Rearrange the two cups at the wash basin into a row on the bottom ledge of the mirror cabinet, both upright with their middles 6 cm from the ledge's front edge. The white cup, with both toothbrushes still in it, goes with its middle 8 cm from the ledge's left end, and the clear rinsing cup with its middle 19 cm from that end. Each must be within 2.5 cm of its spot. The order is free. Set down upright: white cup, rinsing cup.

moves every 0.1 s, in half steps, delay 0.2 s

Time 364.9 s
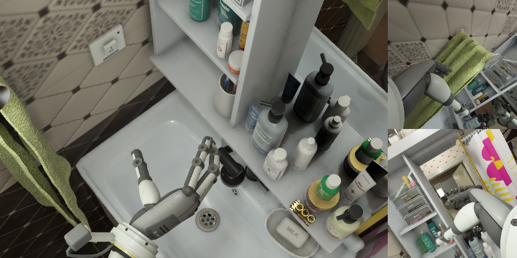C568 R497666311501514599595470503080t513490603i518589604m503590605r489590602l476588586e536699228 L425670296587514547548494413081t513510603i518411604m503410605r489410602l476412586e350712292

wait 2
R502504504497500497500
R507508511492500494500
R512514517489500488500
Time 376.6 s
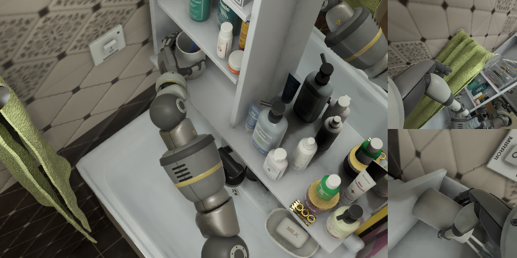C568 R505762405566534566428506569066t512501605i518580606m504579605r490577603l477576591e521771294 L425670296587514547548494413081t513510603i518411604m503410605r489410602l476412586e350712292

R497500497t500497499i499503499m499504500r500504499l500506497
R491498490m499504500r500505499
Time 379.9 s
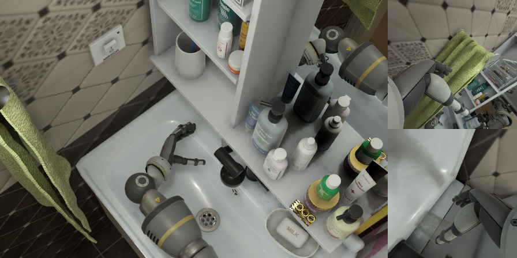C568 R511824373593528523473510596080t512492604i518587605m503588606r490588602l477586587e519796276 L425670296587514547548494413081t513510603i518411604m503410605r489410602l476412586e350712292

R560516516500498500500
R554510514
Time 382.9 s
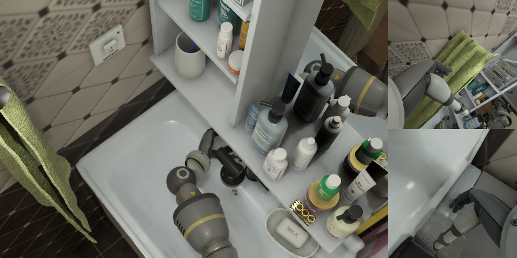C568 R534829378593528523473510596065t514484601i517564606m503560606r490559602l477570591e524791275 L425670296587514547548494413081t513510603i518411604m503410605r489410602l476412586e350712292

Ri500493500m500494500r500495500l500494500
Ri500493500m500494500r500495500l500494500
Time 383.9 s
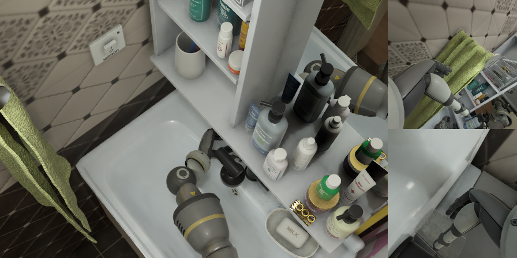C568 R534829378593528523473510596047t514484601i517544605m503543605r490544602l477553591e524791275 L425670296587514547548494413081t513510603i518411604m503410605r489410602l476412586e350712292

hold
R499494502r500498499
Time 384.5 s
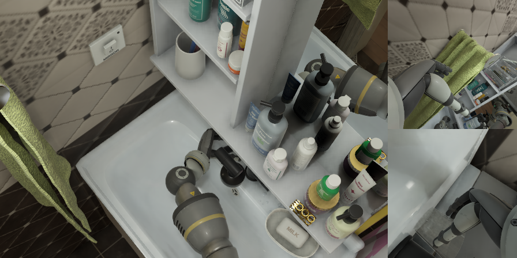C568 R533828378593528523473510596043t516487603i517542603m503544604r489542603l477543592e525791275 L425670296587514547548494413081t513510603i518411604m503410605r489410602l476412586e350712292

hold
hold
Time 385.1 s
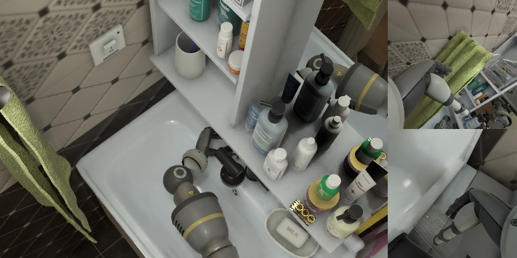C568 R532825378593528524473510596040t516490604i518543604m503544604r490541602l477542592e525790275 L425670296587514547548494413081t513510603i518411604m503410605r489410602l476412586e350712292

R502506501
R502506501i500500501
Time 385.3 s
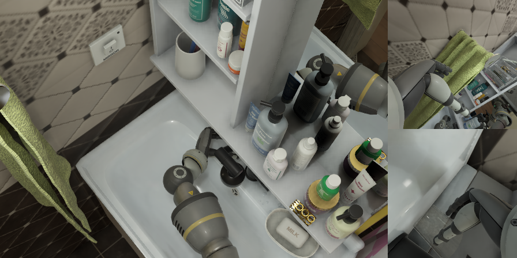C568 R532826378593528524473510596040t516490604i518543604m503544604r490541602l477542592e525790275 L425670296587514547548494413081t513510603i518411604m503410605r489410602l476412586e350712292

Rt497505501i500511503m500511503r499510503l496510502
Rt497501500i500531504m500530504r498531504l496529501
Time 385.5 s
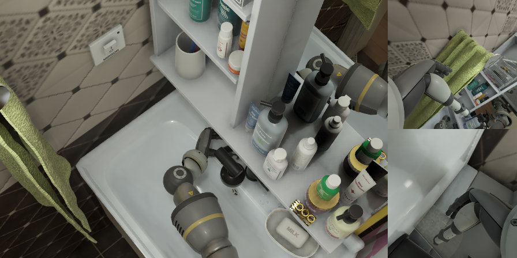C568 R532827378593528524473510596040t516491604i518543604m503544604r490541602l477542592e525791275 L425670296587514547548494413081t513510603i518411604m503410605r489410602l476412586e350712292

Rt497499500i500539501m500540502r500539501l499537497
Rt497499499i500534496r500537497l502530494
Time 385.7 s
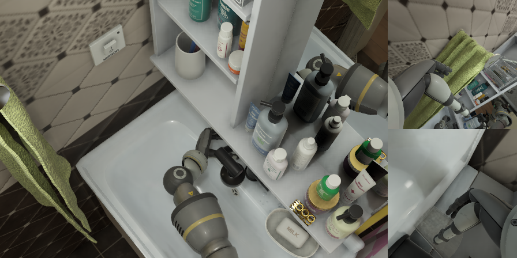C568 R532827378593528524473510596045t516491604i518549606m503550606r489547604l475548593e525791275 L425670296587514547548494413081t513510603i518411604m503410605r489410602l476412586e350712292

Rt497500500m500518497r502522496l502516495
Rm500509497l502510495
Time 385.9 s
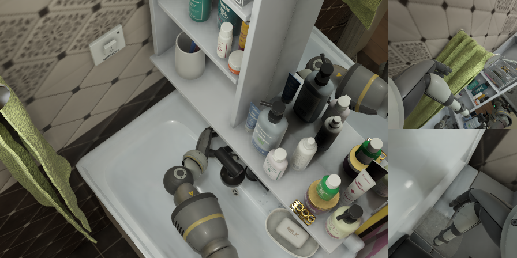C568 R532827378593528524473510596075t515489603i518576608m503577608r488574606l474574592e525791275 L425670296587514547548494413081t513510603i518411604m503410605r489410602l476412586e350712292

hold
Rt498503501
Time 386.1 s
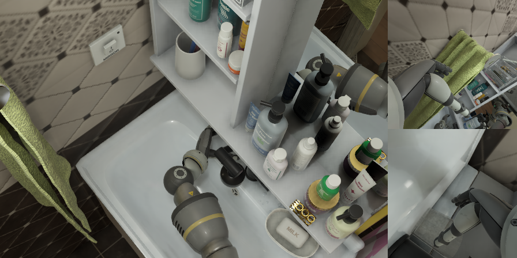C568 R532827378593528524473510596080t513488603i518585606m503586606r489588603l475583588e525791275 L425670296587514547548494413081t513510603i518411604m503410605r489410602l476412586e350712292

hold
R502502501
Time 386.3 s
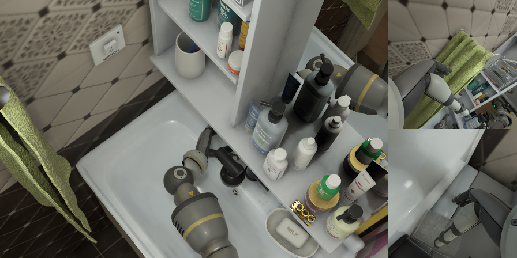C568 R532827378593528524473510596080t513487603i518585605m503590605r490590602l477585587e525791275 L425670296587514547548494413081t513510603i518411604m503410605r489410602l476412586e350712292

R504504495500502500500t498504501
R506506489500506500500
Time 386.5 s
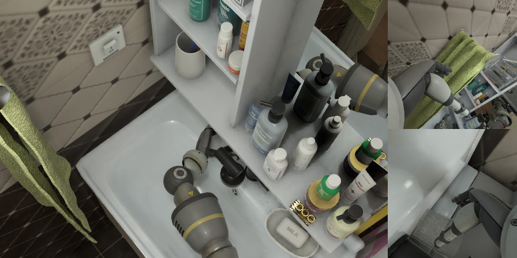C568 R532827378593528524473510596080t513488603i518585605m503590605r490590602l477585587e525791275 L425670296587514547548494413081t513510603i518411604m503410605r489410602l476412586e350712292

R509508486500508500500
R510510482500510500500
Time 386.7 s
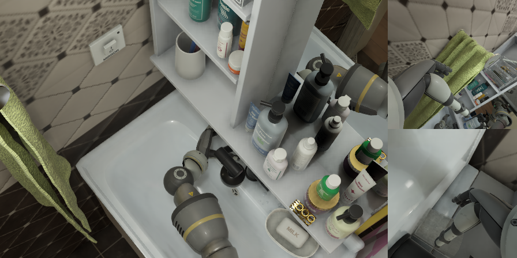C568 R532827377593528522474510596080t512489603i518586605m503590605r490590602l477585587e525791275 L425670296587514547548494413081t513510603i518411604m503410605r489410602l476412586e350712292

R508510484500510500500t501499500
R506506487500508500500
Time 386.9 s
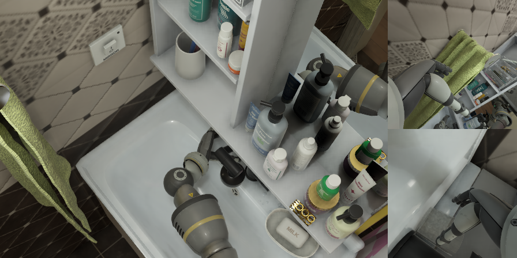C568 R533828375594528519477510597080t511491604i518586605m503590605r490590602l477585587e525791274 L425670296587514547548494413081t513510603i518411604m503410605r489410602l476412586e350712292

R504504493
Rt501499500
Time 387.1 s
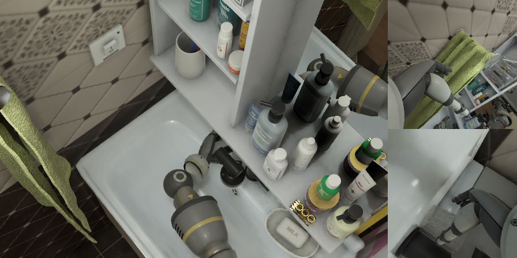C568 R534829373595528516481510598080t512491603i518586605m503590605r490590602l477585587e525792274 L425670296587514547548494413081t513510603i518411604m503410605r489410602l476412586e350712292

hold
hold
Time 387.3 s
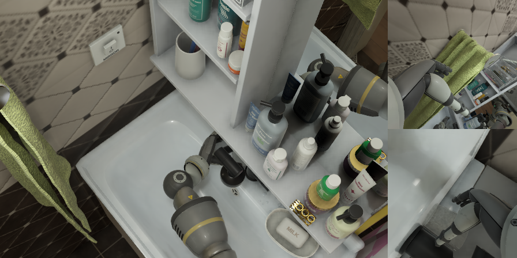C568 R535829373595528515482510598080t512490603i518586605m503590605r490590602l477585587e525792273 L425670296587514547548494413081t513510603i518411604m503410605r489410602l476412586e350712292

R500498497498508493500t500503501i500498500m500495500r500497500l500497502
R501498493495516488500t500505501i500497500m500494500r500495500
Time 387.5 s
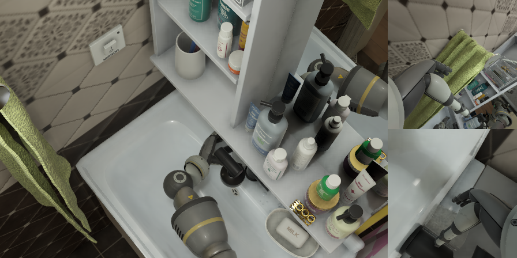C568 R535829373595528515482510598080t513489603i518586605m503590605r490590602l477585587e525792273 L425670296587514547548494413081t513510603i518411604m503410605r489410602l476412586e350712292

R504498493493516486500t500505501i500498500m500494501
R508500494493512489500t500505501i500501499m500495501r500496500
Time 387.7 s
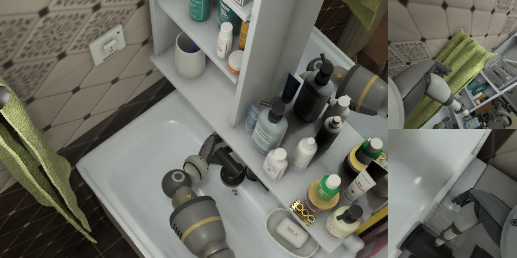C568 R535829372596525511486512598080t513491604i518583606m503587605r490588603l477584588e524793274 L425670296587514547548494413081t513510603i518411604m503410605r489410602l476412586e350712292

R513498497495508493500i500503498m500497500r500497500
R514500499i500503498
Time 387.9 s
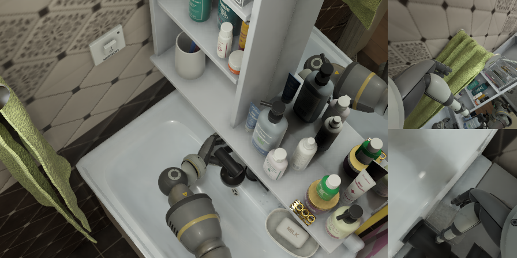C568 R535829371598520504492515599074t513494604i517580607m503584605r490585602l477582589e522794275 L425670296587514547548494413081t513510603i518411604m503410605r489410602l476412586e350712292

R514502502498500499500t500503501i500506499
R513500503t500508501i500503499m500499500
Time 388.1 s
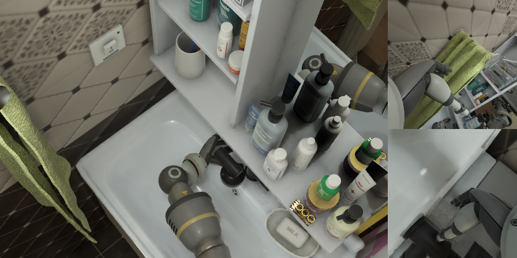C568 R537829371598518502495517598071t513496605i517579607m503582605r490583602l477582589e521794276 L425670296587514547548494413081t513510603i518411604m503410605r489410602l476412586e350712292

Rt500512501i500499500m500498500
hold
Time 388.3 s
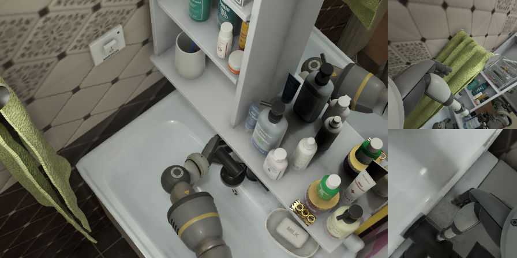C568 R538829371598518502495517598071t513498605i517582606m503581605r490582602l477582589e521794276 L425670296587514547548494413081t513510603i518411604m503410605r489410602l476412586e350712292

Rt500494498i500501499m500501500
Ri500501498
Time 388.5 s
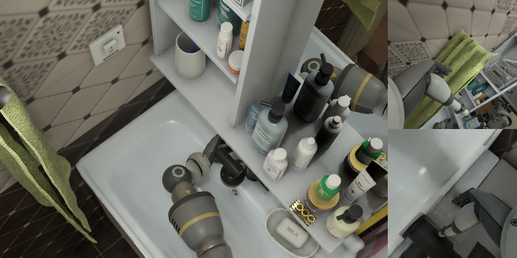C568 R539829371598518502495517598062t513505606i517581606m503580605r490582602l477582589e521794276 L425670296587514547548494413081t513510603i518411604m503410605r489410602l476412586e350712292

Rt500493499i500503499m500498500
Rt500502499i500499499m500495500r500496500l500497501
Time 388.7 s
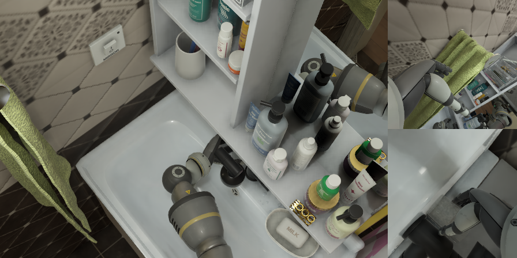C568 R539829371598518502495517598065t513503605i517581606m503581605r490582602l477582589e521794276 L425670296587514547548494413081t513510603i518411604m503410605r489410602l476412586e350712292

Rt500505500i500495500m500495500
Rt500505500m500495500r500496500
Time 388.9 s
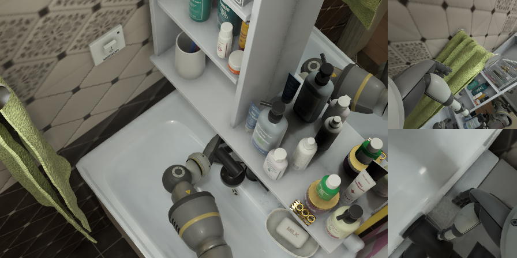C568 R539829371598518502495517598069t513499605i517582605m503580605r490582602l477582589e521794276 L425670296587514547548494413081t513510603i518411604m503410605r489410602l476412586e350712292

Rt500506500i500494500m500495500r499496500l500498501
Ri500494500m500495500r499496500l500495502
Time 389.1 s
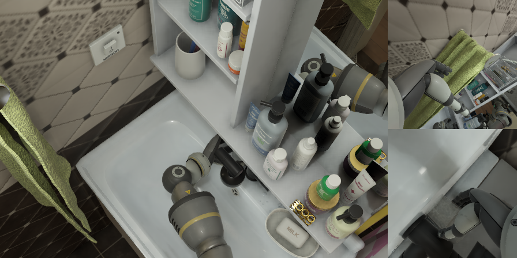C568 R539829371598518502495517598062t513503604i517578605m503576605r490579602l477579590e521794276 L425670296587514547548494413081t513510603i518411604m503410605r489410602l476412586e350712292

Rt500501500i500499500m500499500r500496500l500492502
Rt500506500i500498500m500499500r500494500l500494501
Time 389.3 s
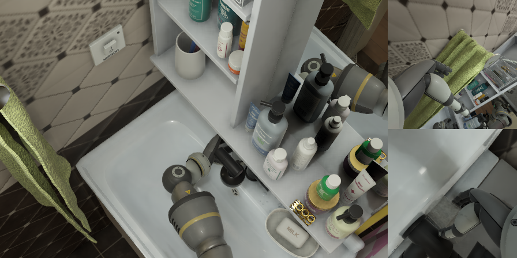C568 R539829371598518502495517598059t513504604i517576605m503575605r490577602l477579590e521794276 L425670296587514547548494413081t513510603i518411604m503410605r489410602l476412586e350712292

Rt500511500i500496501m500498500
Rt500514500i500494501m500497500r500499500
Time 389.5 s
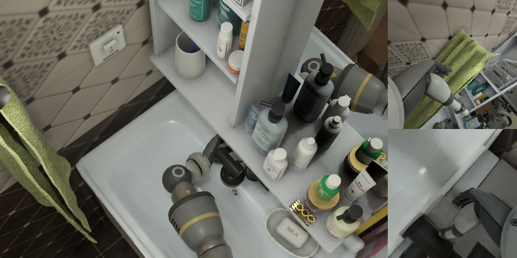C568 R539829371598518502495517598059t513503604i517576605m503575605r489574602l477573592e521794276 L425670296587514547548494413081t513510603i518411604m503410605r489410602l476412586e350712292

Rr500499500
R497498500t500514500i500493500m500496500l500499500
R494492501503500500500
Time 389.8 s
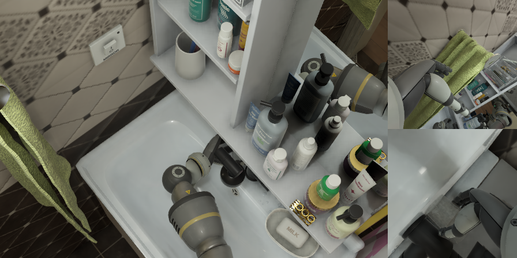C568 R539829371598518502495517598057t513505604i517575606m503574605r489573602l477572592e521794276 L425670296587514547548494413081t513510603i518411604m503410605r489410602l476412586e350712292

R490486502506500502500
R487482503506500502500l500498500
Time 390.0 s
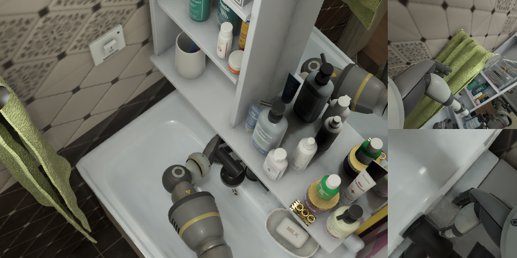C568 R539828371598518502495517598057t513505605i517575606m503575605r489573602l477572592e521794276 L425670296587514547548494413081t513510603i518411604m503410605r489410602l476412586e350712292

R489486501506500502500
R493490502
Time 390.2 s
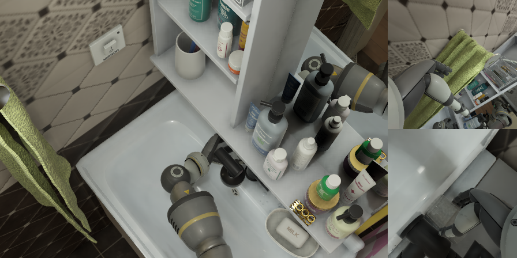C568 R538827371598518502495515599057t513505605i517575605m503574605r489573602l477572591e521794276 L425670296587514547548494413081t513510603i518411604m503410605r489410602l476412586e350712292

hold
hold
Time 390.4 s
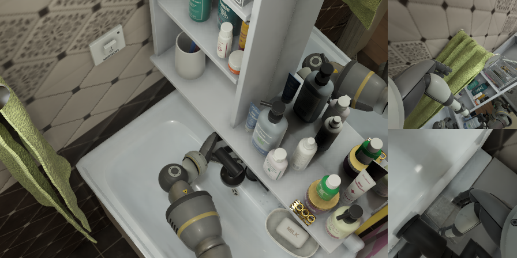C568 R536825372598519503495513599057t513505605i517575605m503574605r489573602l477571591e521794276 L425670296587514547548494413081t513510603i518411604m503410605r489410602l476412586e350712292

hold
R490498500500498500500
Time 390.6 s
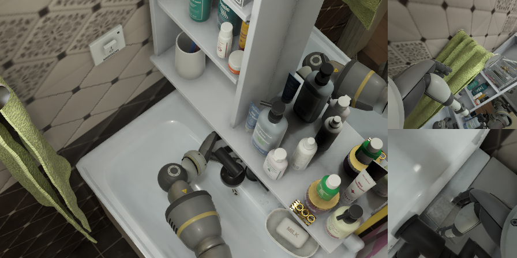C568 R536825372598519503495512599057t513505605i517575605m503574605r489573602l477571591e521794276 L425670296587514547548494413081t513510603i518411604m503410605r489410602l476412586e350712292

R480496499
R464492499499496502500e496498505
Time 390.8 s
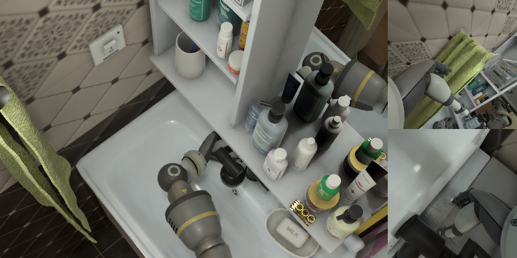C568 R536825372598519503495512599057t513505605i517575605m503574605r489573602l477571591e521794276 L425670296587514547548494413081t513510603i518411604m503410605r489410602l476412586e350712292

R450488500497494500500e494498508
R437480497497492500500
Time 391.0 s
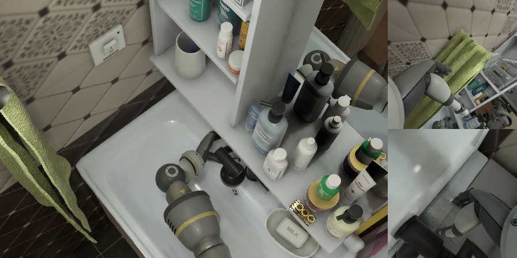C568 R534824372598519504494512599057t513505605i517575605m503574605r489573602l477571591e521794276 L425670296587514547548494413081t513510603i518411604m503410605r489410602l476412586e350712292

R429474495496490502500
R425462493496488502500t498513499r501498500l500500501
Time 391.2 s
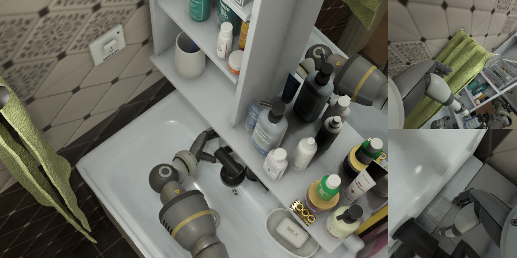C568 R529823372598520506491513599057t513505605i517575605m503574605r489573602l477571591e521794277 L425670296587514547548494413081t513510603i518411604m503410605r489410602l476412586e350712292

R424452489496486502500
R423442486496484502500
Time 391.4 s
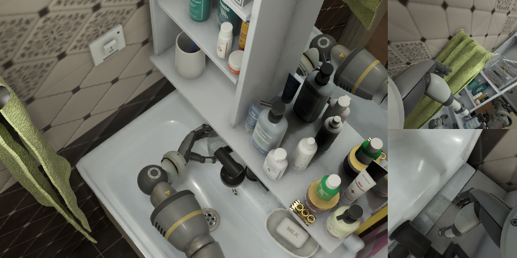C568 R520820371597521509487515598057t513505605i517575605m503574605r489573602l477571591e520794278 L425670296587514547548494413081t513510603i518411604m503410605r489410602l476412586e350712292

R429434485496482502500
R443424487497482500500
